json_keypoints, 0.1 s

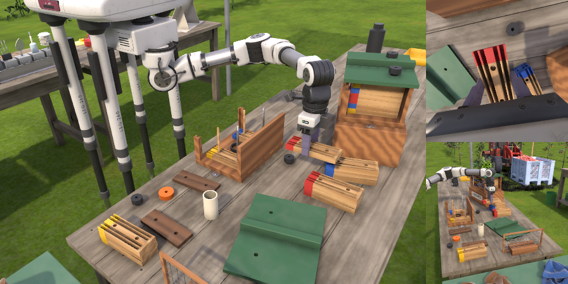R 815 28 134, 1 0 -100, -4 100 0, 55. Base. Camera 1127 -766 672, -55 64 -53, 77 63 -5
{"arm": {"points": [814.3, 28.3, 254.0, 817.0, -9.6, 134.1, 813.9, 65.5, 133.9]}, "base": [0.0, 0.0, 0.000]}

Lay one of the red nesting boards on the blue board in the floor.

{"arm": {"points": [764.0, 44.9, 276.1, 765.2, 12.3, 156.3, 763.2, 76.5, 156.0]}}
